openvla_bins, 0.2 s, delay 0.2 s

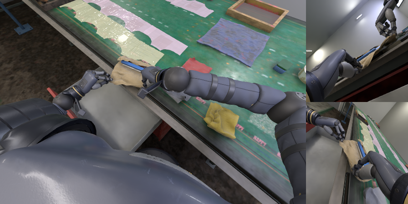R -27 -71 556, -15 37 92, -52 -82 25, 0, tips 15 39 125, 23 48 125, 8 52 127, -10 43 56, -22 42 51. L -219 -116 621, 60 -27 76, -39 73 56, 0, tips 15 -39 125, 25 -47 125, 5 -48 126, -10 -43 56, -22 -41 51. Base. Head 22 62. Camera 1347, 0 -47 -88

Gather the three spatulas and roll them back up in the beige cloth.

128 129 129 131 128 130 0 128 128 128 128 128 128 128 128 128 128 128 128 128 128 128 128 128 128 128 128 128 0 128 128 128 128 128 128 128 128 128 128 128 128 128 128 128 128 128 128 128 128
